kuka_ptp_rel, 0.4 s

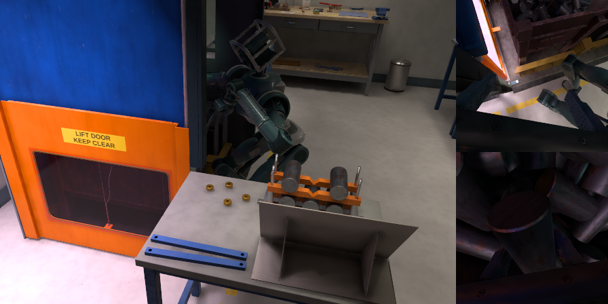R joints 81 46 -121 69 104 -59 8, 478 -358 482, -13 4 -99, 18 -98 -7, 61. L joints 74 72 -32 129 116 -94 -1, 333 217 905, 23 -47 -85, -90 -44 0, 110. Torso joints 139. Base. Camera 832 1716 1621, -30 -81 -49, -94 34 3

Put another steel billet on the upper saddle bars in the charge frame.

R: PTP_REL {A1 0.25, A2 0.15, A3 0.10, A4 0.36, A5 -0.18, A6 -0.36, A7 -0.76}
R: GRIP(51.2)
